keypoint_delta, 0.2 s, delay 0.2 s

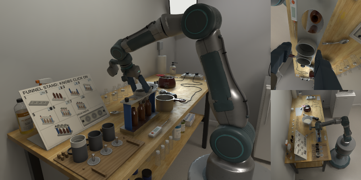R -12 278 942, 24 89 39, -83 -2 55, 70. Base. Camera 484, -1 29 96, 100 4 0

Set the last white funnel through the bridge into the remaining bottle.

R451494445488510482488510482 B500500500
